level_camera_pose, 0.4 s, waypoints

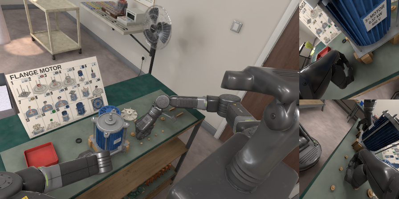R 101 792 664, 0 100 0, -76 0 -65, 1, tips 18 34 106, 19 56 108, 6 44 66, -10 42 59, -21 41 54. L -118 791 466, 0 100 0, 65 0 -76, 2, tips 18 -33 107, 19 -55 108, 7 -44 66, -10 -42 59, -22 -40 53. Base. Camera 1664, 11 62 77, 99 -17 0
R525698416500600500424500435001t500500500i500500500m500500500r500500500l500500500 L470698366500600500565500424002t500500500i500500500m500500500r500500500l500500500 B500500500

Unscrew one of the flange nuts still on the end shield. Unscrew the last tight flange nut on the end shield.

R518683416501600498403501476006t501498500i499506500m500500507r500498505l501498505 L471682367500600500525500403006t500503500i499494500m499500507r500502506l501502505
